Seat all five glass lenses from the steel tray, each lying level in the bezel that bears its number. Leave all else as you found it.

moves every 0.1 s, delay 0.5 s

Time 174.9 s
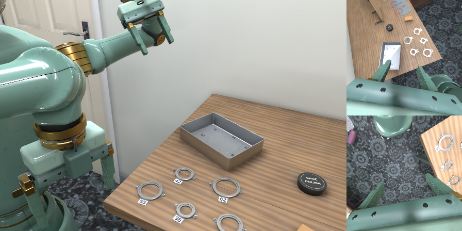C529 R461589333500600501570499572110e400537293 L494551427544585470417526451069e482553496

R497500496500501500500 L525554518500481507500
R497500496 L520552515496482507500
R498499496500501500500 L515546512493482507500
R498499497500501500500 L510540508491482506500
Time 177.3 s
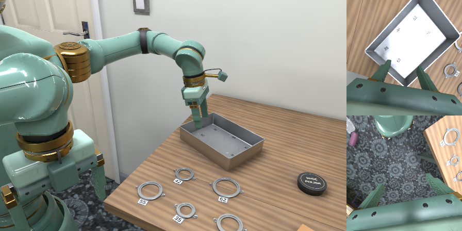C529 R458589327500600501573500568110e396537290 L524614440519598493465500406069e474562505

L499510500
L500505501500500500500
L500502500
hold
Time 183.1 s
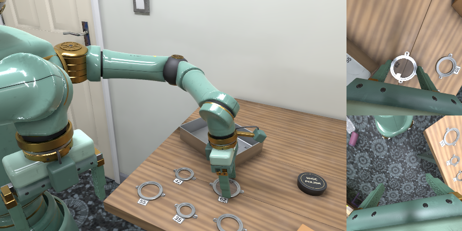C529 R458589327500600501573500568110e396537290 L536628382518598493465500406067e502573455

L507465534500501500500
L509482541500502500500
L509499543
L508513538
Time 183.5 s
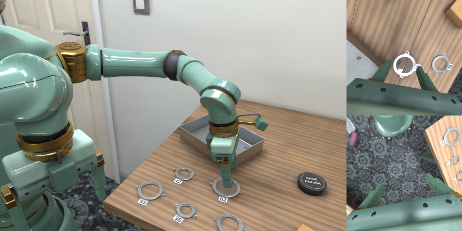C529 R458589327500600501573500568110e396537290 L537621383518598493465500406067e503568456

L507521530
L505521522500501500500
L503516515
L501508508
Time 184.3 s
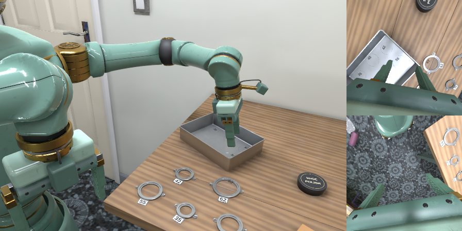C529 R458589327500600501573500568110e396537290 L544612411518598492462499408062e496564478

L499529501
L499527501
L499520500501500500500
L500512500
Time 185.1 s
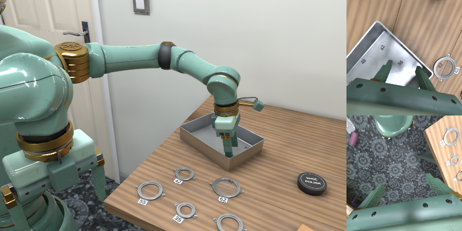C529 R458589327500600501573500568110e396537290 L544624413518598492462499408062e495569479

hold
L500500500500500500497
hold
L500500500500500500497
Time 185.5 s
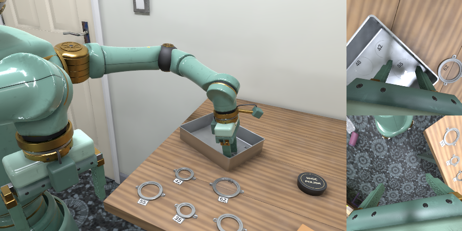C529 R458589327500600501573500568110e396537290 L544629413518598493462500408062e495570479

hold
L500500501500500500497
hold
L499500500500500500497
L499500500
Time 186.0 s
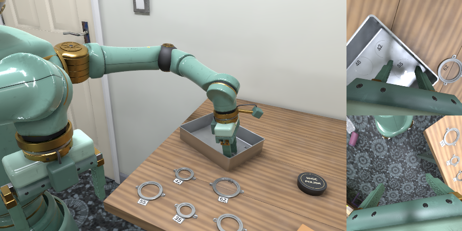C529 R458589327500600501573500568110e396537290 L544629413518598492462500408056e495570479

hold
hold
L500487500
L499473500
L498464499
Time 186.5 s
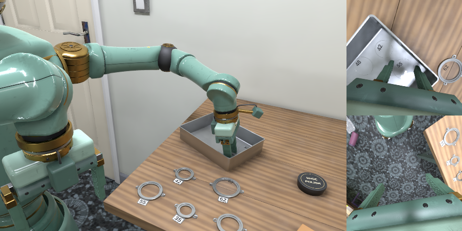C529 R458589327500600501573500568110e396537290 L544629413518598492462500408054e495570479

L493463497
L477473487
L461486476
L452496470
L448502468e506499487
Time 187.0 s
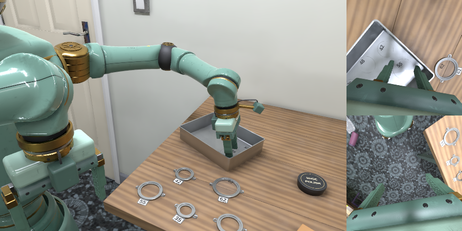C529 R459589327500600501573500568110e396537290 L544624413518598492462500408054e495568479

L446506468
L446509468
L448513469
L450515470
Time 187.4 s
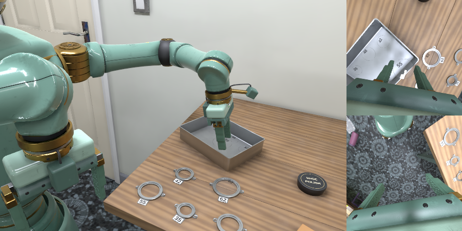C529 R458589327500600501573500568110e396537290 L534612407518598493462500408054e496565478

L456517474
L465517479
L476517486
L485516491
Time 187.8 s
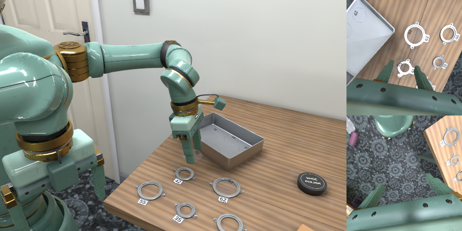C529 R458589327500600501573500568110e396537290 L511615394518598493462500408054e499566471

L493510496
hold
hold
hold
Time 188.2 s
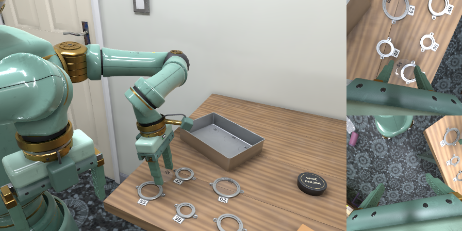C529 R458589327500600501573500568110e396537290 L493622383518598493462500407054e502571457

L495502498
L492505495499500500500
L494505496
L498503499
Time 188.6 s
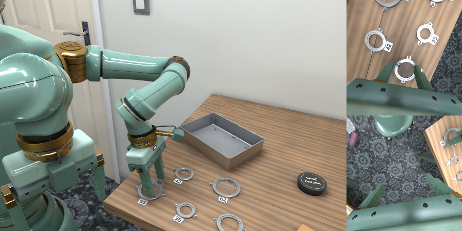C529 R458589327500600501573500568110e396537290 L489626380518598493462500408054e502574454

hold
L500501500
hold
hold
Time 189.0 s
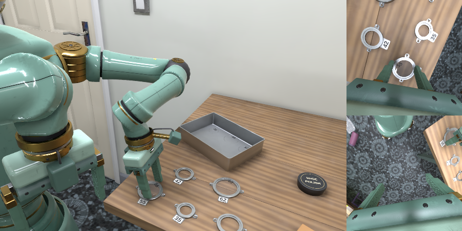C529 R458589327500600501573500568110e395537290 L487628379517598492462499408054e502575452

L500500500
L500499500
hold
L500499500500500500506
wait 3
L506491505500499499500
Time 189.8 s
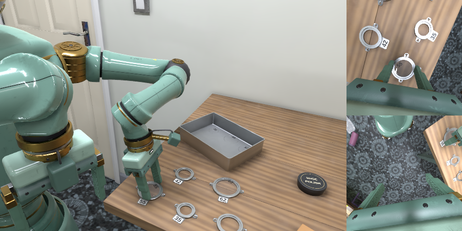C529 R458589327500600501573500568110e396537290 L487628379517598492462499408054e502575452

L515482511
L528479519499498498500
L540480526498496496486
L547482531498495495500
L550485533498495494500
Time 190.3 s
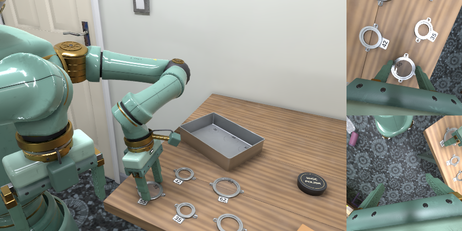C529 R458589327500600501573500568110e396537290 L487628379517598492462499408060e502575452

L550487533498494493500
L551489533499494493500
L552492533499494493500
L551494533499494493500
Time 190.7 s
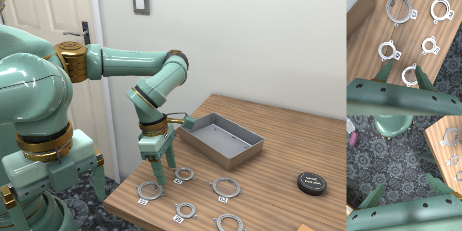C529 R458589327500600501573500568110e395537290 L499620386521597491465499406056e501570463

L551496533499494493500
L550498533499494493500
L544500529499496494500
L538501524499497495500
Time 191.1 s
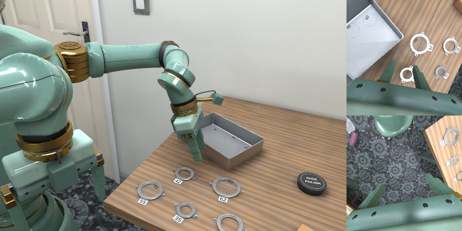C529 R458589327500600501573500568110e395537290 L521614400531595491473499404046e496567478

L529502519500497497500
L520502513500498498500
L511501506
hold
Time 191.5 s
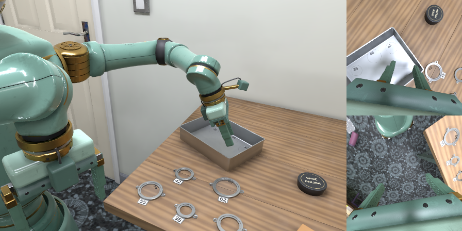C529 R458589327500600501573500568110e396537290 L542613413539592492481500402046e491566485

hold
hold
hold
hold
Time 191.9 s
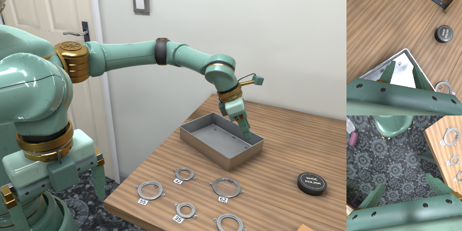C529 R458589327500600501573500568110e396537290 L558614423544589493486500401046e491567486

L499503499
L499507498
L500513498
L500519499500501499500
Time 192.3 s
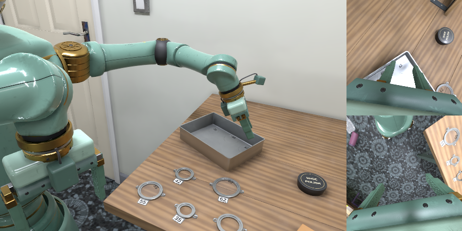C529 R458589327500600501573500568110e396537290 L559614424545589493486500401046e491567486

L499523500e500502500
L499523501
L500517501
L499511500
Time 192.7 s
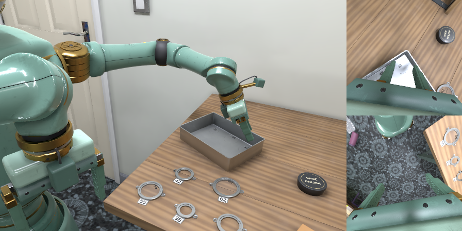C529 R458589327500600501573500568110e396537290 L559616423545589493486500401046e491567486

L500505500
L500502500
hold
hold
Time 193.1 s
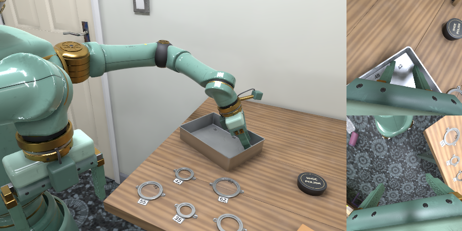C529 R458589327500600501573500568110e396537290 L559625423545589493485500401046e491569486

hold
L499499500501500500497
hold
L500499500500500500497
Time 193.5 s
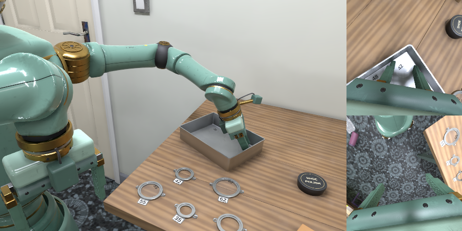C529 R458589327500600501573500568110e396537290 L559629423545589493485500401046e491570486

hold
L499500501500500500497
hold
hold
hold
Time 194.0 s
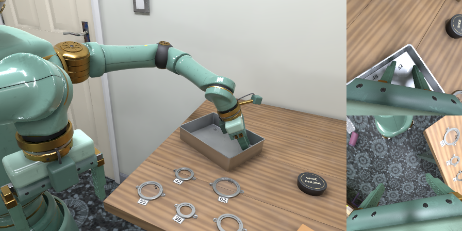C529 R458589327500600501573500568110e396537290 L559629423545589494485500401043e491570485

L499487500
L496474498
L487465492
L476465486
L463473479
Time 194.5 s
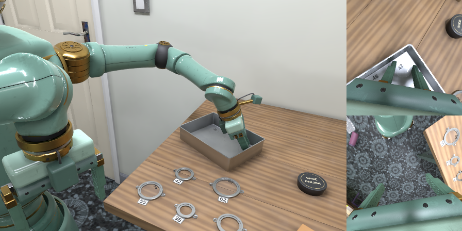C529 R458589327500600501573500568110e396537290 L559629423545589493485500401041e491570485

L453484474
L447495470
L446504469
L448512470
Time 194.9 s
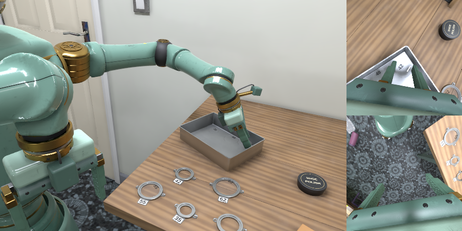C529 R458589327500600501573500568110e396537290 L557622422545589493485500401041e491567486

L451517472e512504478
L457520476
L466521481
L477521487
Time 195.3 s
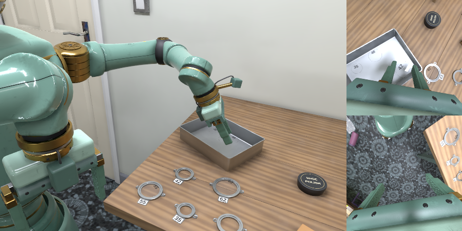C529 R458589327500600501573500568110e396537290 L537611411546589493485500401041e492566485

L487517493
L494510497
hold
hold
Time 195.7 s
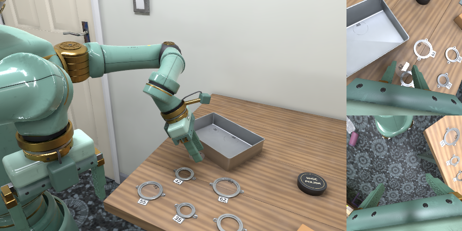C529 R458589327500600501573500568110e396537290 L518617400546589494485501401041e497568476

hold
L500502500
L500505500499500500500e500498500
L500505500e500498500
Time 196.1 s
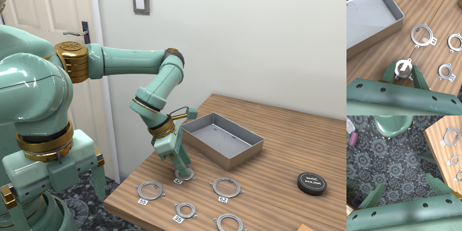C529 R458589327500600501573500568110e396537290 L509625395545589494485501401041e498572471

L500503500e500500499
L499502500e500500499
hold
hold
hold
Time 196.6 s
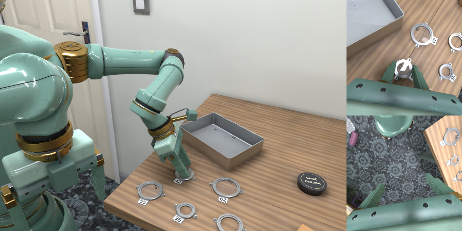C529 R458589327500600501573500568110e396537290 L510627395545589493485500401041e498572471

hold
L499499500
hold
L500499500500500500506
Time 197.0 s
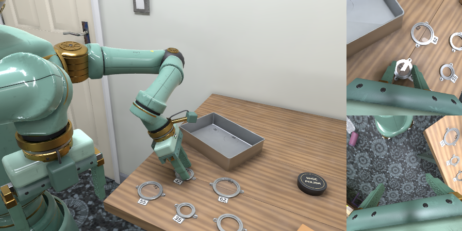C529 R458589327500600501573500568110e396537290 L510628395545589493485500401041e498572470

hold
hold
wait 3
L502490506500498500500
L505480514500496501500
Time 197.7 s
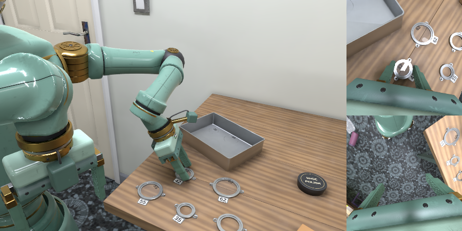C529 R458589327500600501573500568110e396537290 L510628395545589493485500401047e498572470

L511476527500491502500
L517476539500486504495
L521478546500482505500
L523482550500479506500
L524486552499476506500
L524491553499476506500
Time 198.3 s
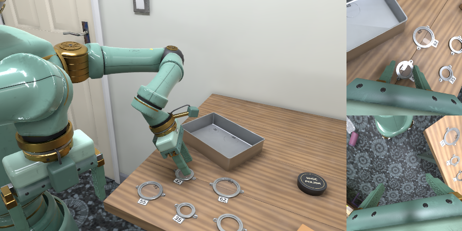C529 R458589327500600501573500568110e396537290 L510625397545589494487500401047e498569473

L524495553499477506500
L523499551498479505500
L520503545498483503500
L516506538499487502500
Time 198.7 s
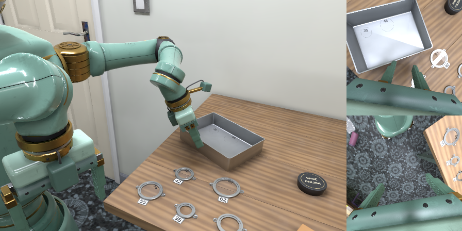C529 R458589327500600501573500568110e396537290 L519615414540592504510500400042e491565487

L513505528500492502500
L509504520500495501500
L504503511
hold
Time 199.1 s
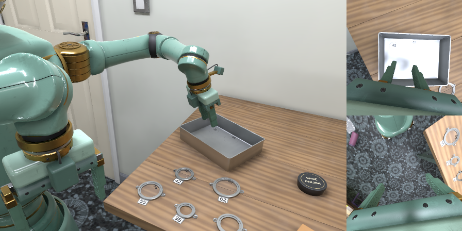C529 R458589327500600501573500568110e396537290 L531612440526595514547500412042e483563497

L500499500
hold
hold
hold
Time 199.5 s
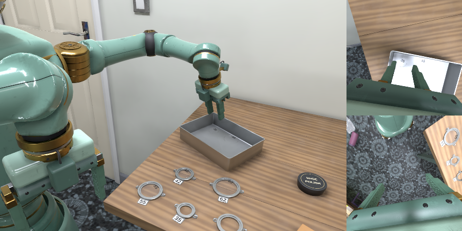C529 R458589327500600501573500568110e396537290 L537614453521596516559501419042e479563500

L500511500
L500523500
L500527501
L500524500
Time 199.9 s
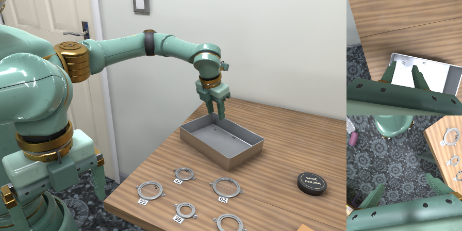C529 R458589327500600501573500568110e396537290 L538614454521596516560501420042e479563501

L499517500
L499510500
L499506500
hold
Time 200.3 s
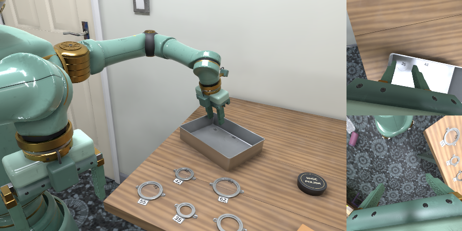C529 R458589327500600501573500568110e396537290 L538620454521596517559501420042e479563501

L500500500
hold
hold
hold
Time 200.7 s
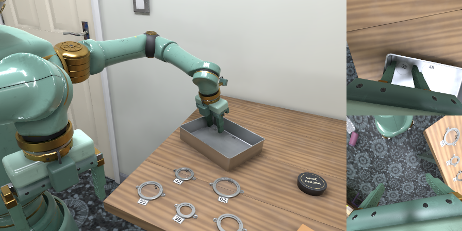C529 R458589327500600501573500568110e396537290 L538628454521596516560501420042e479564500

L499500500500500500497
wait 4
L500499501500499500497
hold
L500499500500500499497
hold
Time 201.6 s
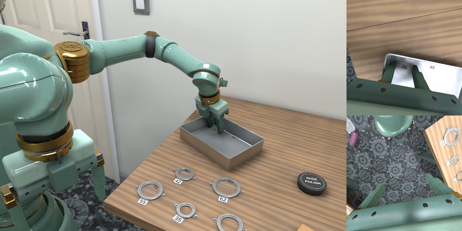C529 R458589327500600501573500568110e396537290 L538629454521596516560501420042e479564500

L499500500500500500497
hold
hold
hold
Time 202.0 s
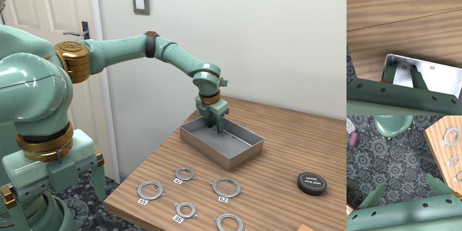C529 R458589327500600501573500568110e396537290 L538629454521596517560501420037e479564500

hold
L499489499
L498478495
L494474481500501500500
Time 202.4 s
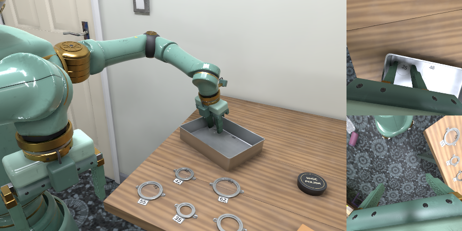C529 R458589327500600501573500568110e396537290 L538629454521596517560500420034e479564500

L489475466500502500500
L486479456500504500500
L485485449500506500500e523499474
L484491446500507500500
L484493446500508500500
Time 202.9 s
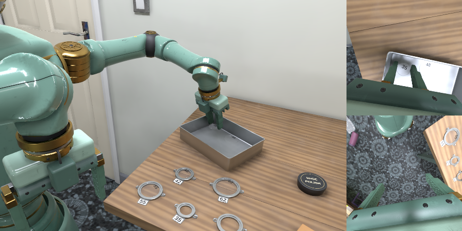C529 R458589327500600501573500568110e396537290 L537624453522596517560500420034e479564500

L482497445500509501500
L483498445500510500500
L483499445499511500500
L483501445499511500500
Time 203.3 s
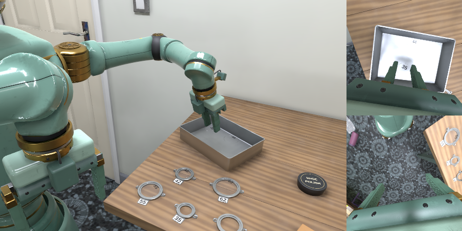C529 R458589327500600501573500568110e396537290 L531615431523596515554500416034e487564492

L483503445500510500500
L483505446500510500500
L484508448499509500500
L485511450499508500500e503501455
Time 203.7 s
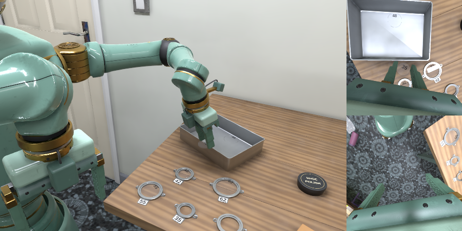C529 R458589327500600501573500568110e396537290 L523613407525596512541501409034e497564475

L487513457499506500500e501499461
L490515466499505500500
L493517478
L497515489499502500500
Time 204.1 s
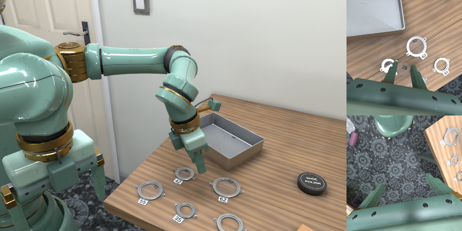C529 R458589327500600501573500568110e396537290 L516615386526596509528501404034e503565454

L498509496
hold
hold
hold
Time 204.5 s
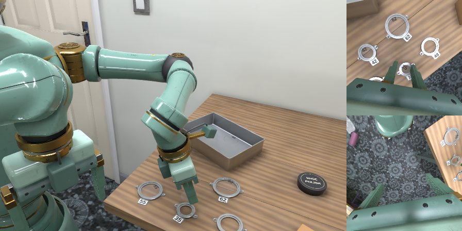C529 R458589327500600501573500568110e396538290 L510621367526596506519501402034e504566437

L499504500
L499508500e499500499
L499507500e500498500
L499504500e500497499
hold
